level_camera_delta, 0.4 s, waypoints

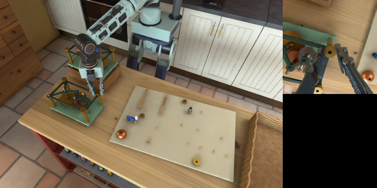R -211 744 627, 0 100 0, 100 0 9, 27. Base. Camera 1703, 1 77 63, 100 -1 0

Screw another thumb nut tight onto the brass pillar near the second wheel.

R503499498499444499511
